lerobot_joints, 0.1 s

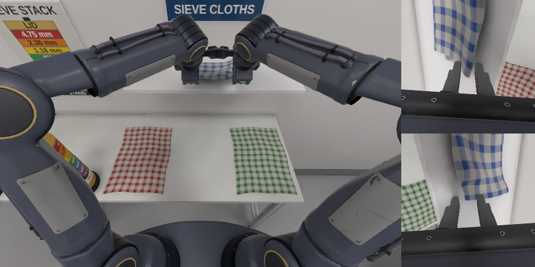R joints -11 20 19 86 -49 55 -47, 573 -117 397, 62 0 -79, 79 0 62, 27. L joints -23 28 18 80 -53 60 -37, 573 28 397, 62 0 -79, -79 0 -62, 22. Torso joints 541. Base. Head 0 52. Camera 49 0 748, 61 0 -79, 0 -100 0
{"right_j1.pos": -11.5, "right_j2.pos": 20.0, "right_j3.pos": 18.6, "right_j4.pos": 86.4, "right_j5.pos": -48.7, "right_j6.pos": 54.9, "right_j7.pos": -47.2, "right_grip.pos": 25, "left_j1.pos": -22.8, "left_j2.pos": 28.3, "left_j3.pos": 17.9, "left_j4.pos": 80.3, "left_j5.pos": -53.4, "left_j6.pos": 60.4, "left_j7.pos": -36.9, "left_grip.pos": 20, "t1.pos": 541.0, "forward.pos": 0.0, "left.pos": 0.0, "turn_left.pos": 0.0, "pan.pos": 0.0, "tilt.pos": 52.1}

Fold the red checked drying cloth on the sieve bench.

{"right_j1.pos": -11.7, "right_j2.pos": 16.0, "right_j3.pos": 19.7, "right_j4.pos": 88.3, "right_j5.pos": -45.4, "right_j6.pos": 58.8, "right_j7.pos": -48.6, "right_grip.pos": 29, "left_j1.pos": -23.5, "left_j2.pos": 24.6, "left_j3.pos": 19.1, "left_j4.pos": 82.4, "left_j5.pos": -50.5, "left_j6.pos": 64.0, "left_j7.pos": -37.6, "left_grip.pos": 29, "t1.pos": 541.0, "forward.pos": -0.1, "left.pos": -0.2, "turn_left.pos": 0.0, "pan.pos": 0.0, "tilt.pos": 52.1}
